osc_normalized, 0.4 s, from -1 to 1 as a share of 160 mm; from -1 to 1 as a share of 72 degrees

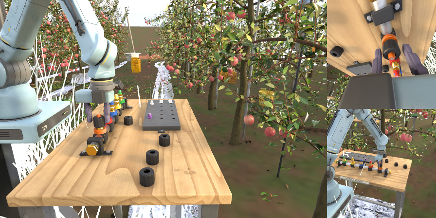R 470 -210 940, 0 0 -100, -99 11 0, 43. Camera 638 -800 1155, 1 95 -30, 100 -1 0

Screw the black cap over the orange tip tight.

[-0.036, 0.095, 0.001, 0.000, -0.001, 0.652, -0.20]
